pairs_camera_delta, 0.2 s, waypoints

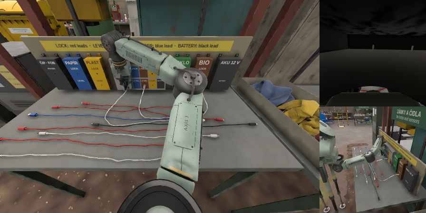R -194 -123 640, -1 59 81, 100 -1 1, 21. Base. Head 0 42. Camera 407, 0 -74 -67

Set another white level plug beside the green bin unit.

position x=+0 y=-3 z=-9 rotation rx=+0.0 ry=+0.3 rz=-0.4
